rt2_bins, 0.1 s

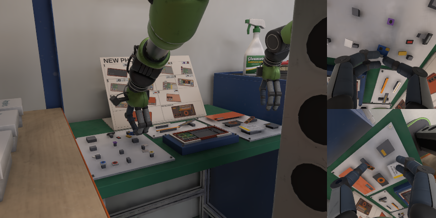R 297 -291 87, 0 0 -100, -87 50 0, 65, tips 0 -42 146, 12 40 147, -12 40 147. L 384 183 31, 6 1 -100, 99 14 6, 3, tips 0 10 130, 12 -11 131, -12 -7 130. Base. Camera -282 428 271, 87 -44 -23, -46 -89 -2

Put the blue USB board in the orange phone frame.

0 128 128 128 128 128 128 123 128 128 128 128 128 128 128 128 128 128 128 129 128 129 128 255 128 128 128 128 128 128 128 128 128 128 128 128
